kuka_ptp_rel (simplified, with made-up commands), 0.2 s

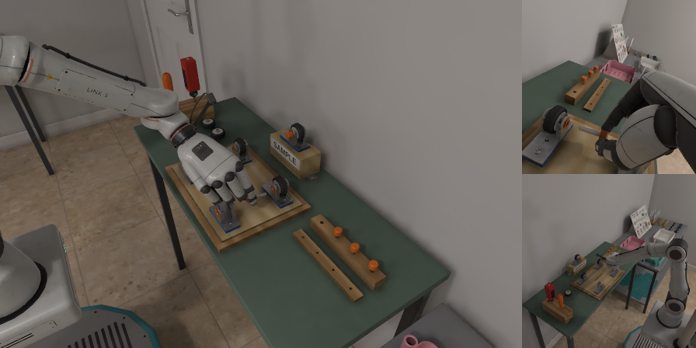R joints -6 9 118 -85 67 122, 619 -132 73, 37 -20 -91, 2 -97 22, 2, tips 22 50 176, 23 82 178, 9 64 90, -15 61 79, -31 59 72. Torso joints 356. Base. Camera 321 -718 665, 39 68 -62, 85 -52 -3

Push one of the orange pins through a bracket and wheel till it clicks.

PTP_REL {A1 -0.38, A2 0.12, A3 0.91, A4 -0.88, A5 -1.36, A6 7.00}
GRIP(0.0)
